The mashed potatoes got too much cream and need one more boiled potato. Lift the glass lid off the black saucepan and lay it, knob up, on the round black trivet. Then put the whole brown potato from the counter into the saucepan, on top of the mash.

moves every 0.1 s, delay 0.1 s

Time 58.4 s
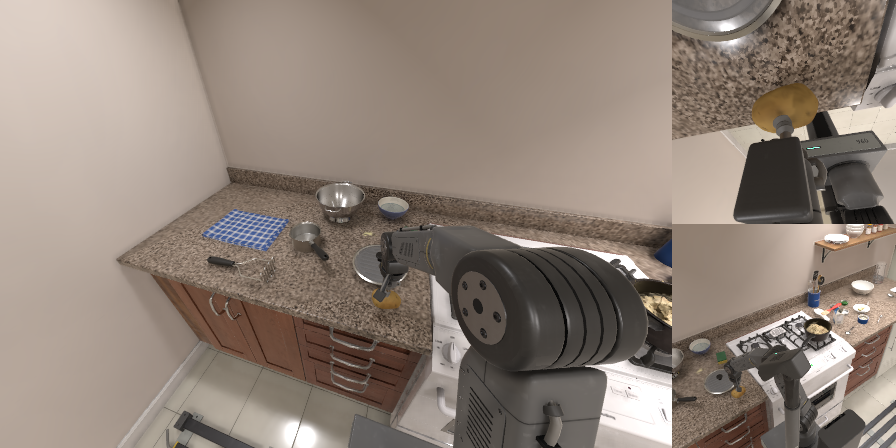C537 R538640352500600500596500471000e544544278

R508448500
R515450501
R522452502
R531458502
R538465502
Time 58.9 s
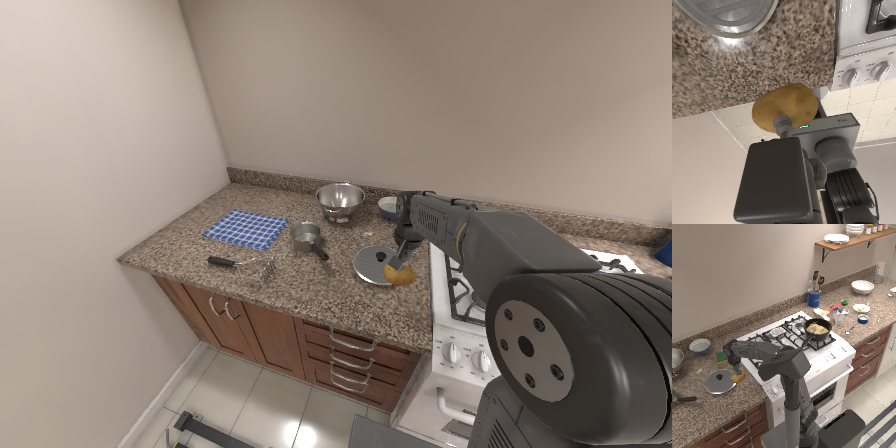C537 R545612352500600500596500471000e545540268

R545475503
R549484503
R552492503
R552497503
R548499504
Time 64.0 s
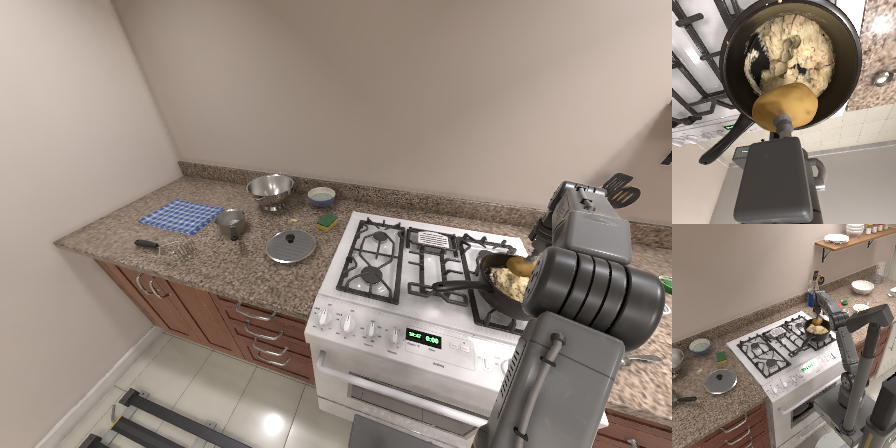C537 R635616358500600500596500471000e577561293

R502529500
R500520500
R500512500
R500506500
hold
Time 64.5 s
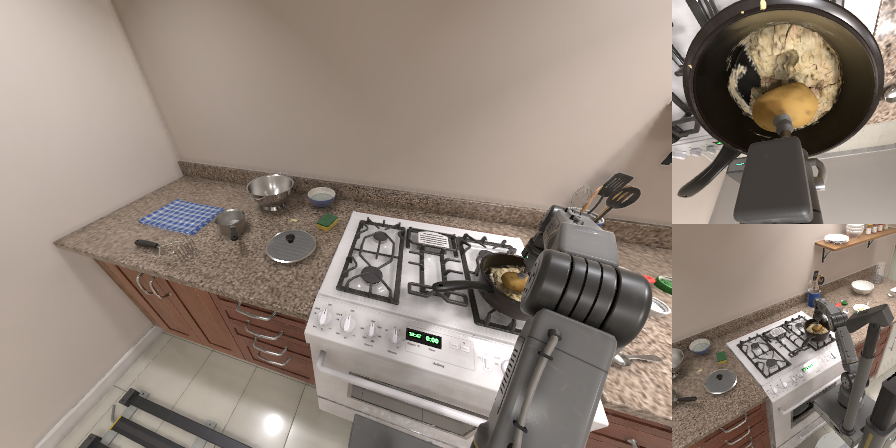C537 R637630358500600500596500471000e580563295

hold
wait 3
R499501500
R499504500
R500505500
R500505500
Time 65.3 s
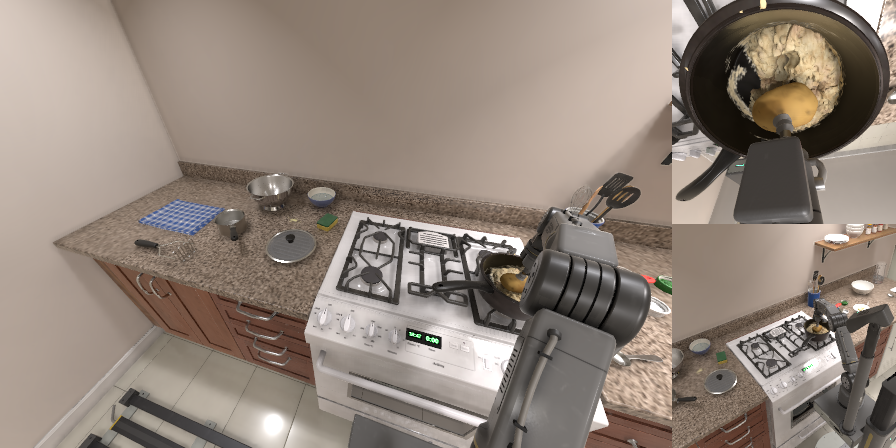C537 R637632358500600500596500471000e580564295

R500505500
R499505500
R500505500
R500506500
R500507500
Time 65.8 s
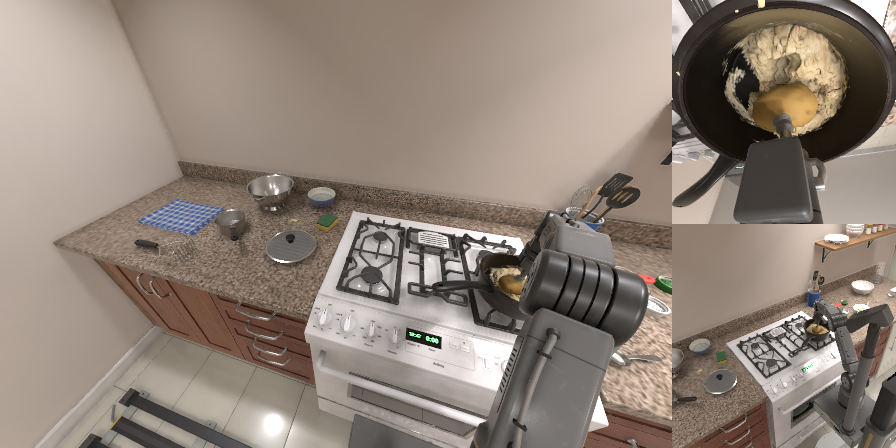C537 R637634358500600500596500471000e580564296

R500507500
R500498500
hold
hold
hold
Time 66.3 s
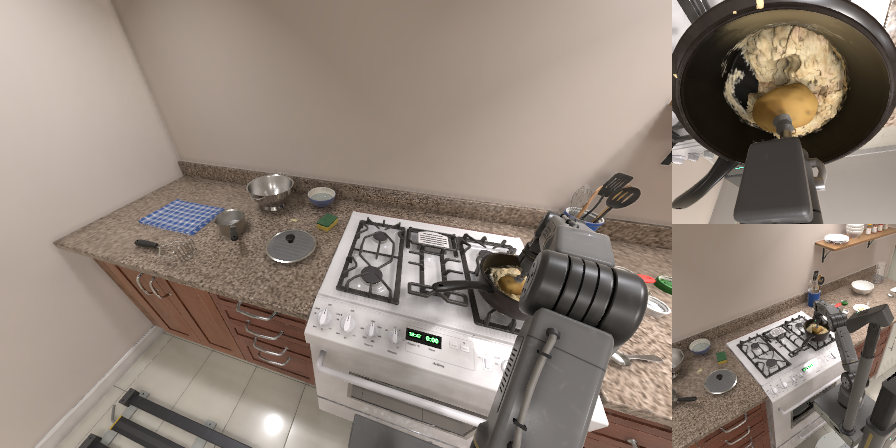C537 R637635358500600500596500471000e580564296

hold
hold
R499500500500500500530
hold
hold
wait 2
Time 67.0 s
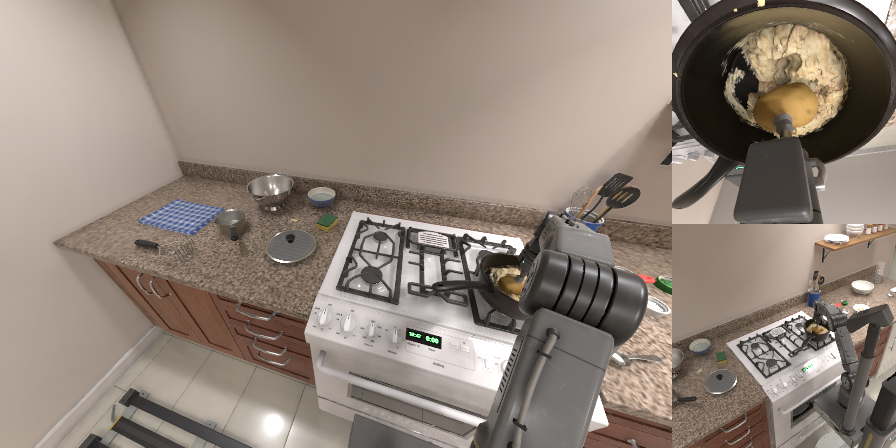C537 R637635358500600500596500471040e580564296

hold
hold
hold
R500498500
R500493500
R500484500
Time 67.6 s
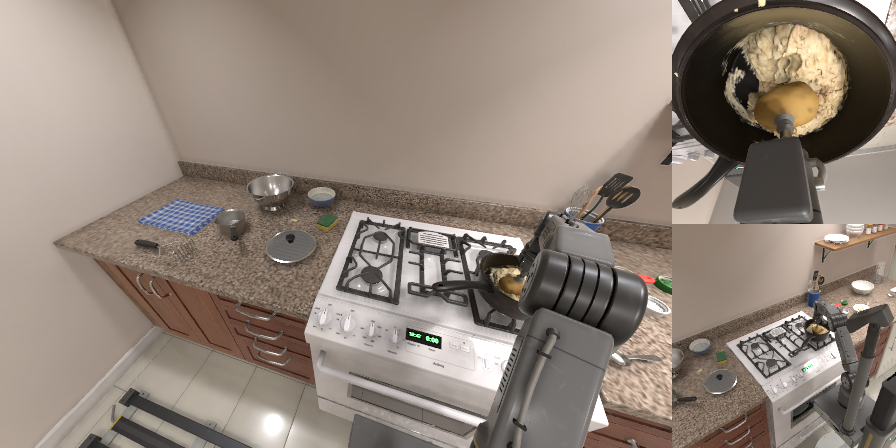C537 R637634358500600500596500471040e580564296

R500474500
R500465499
R499457498
R495455494
R490459487
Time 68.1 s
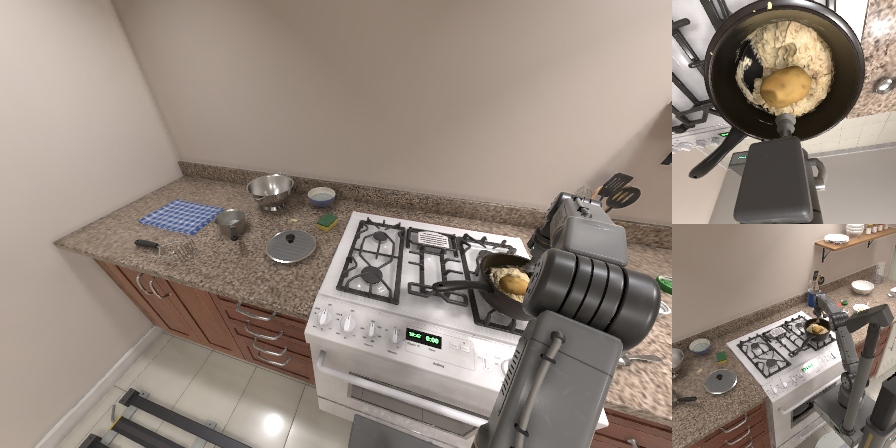C537 R637618358500600500596500471040e579561293

R486467482
R484478481
R486488484
R490494488
R495498493
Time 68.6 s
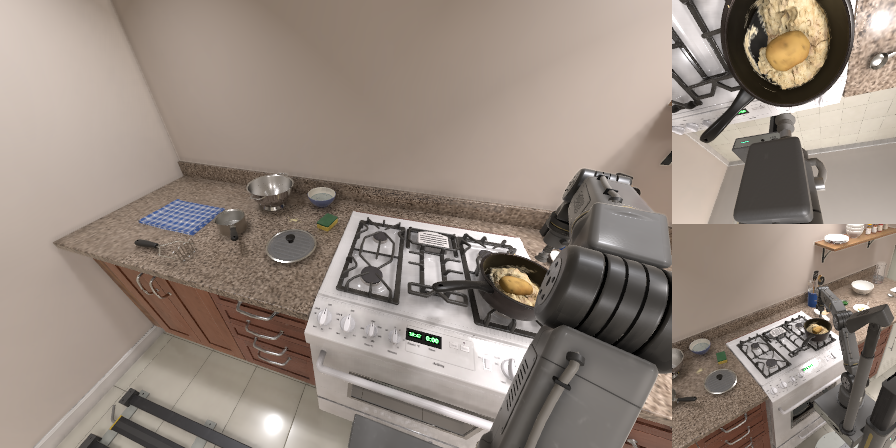C537 R630603350500600500596500471040e572552284

hold
R500500500
hold
hold
R500500500
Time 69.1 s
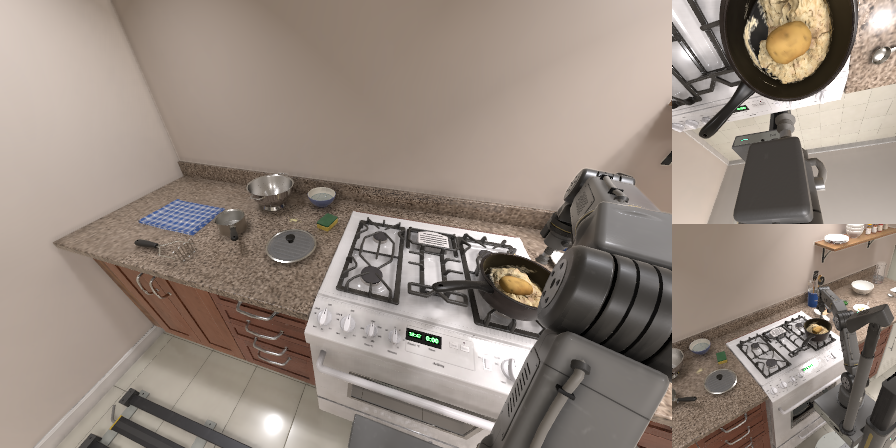C537 R628602348500600500596500471040e570550283

hold
hold
hold
hold
hold
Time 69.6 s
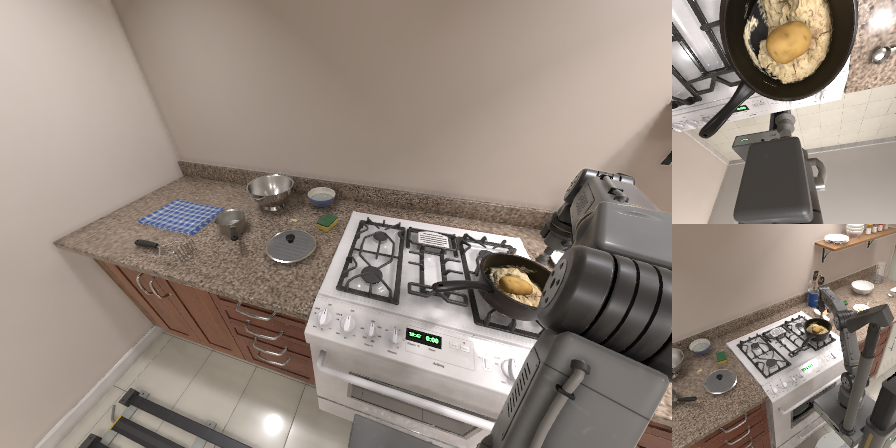C537 R628602348500600500596500471040e570550283

done
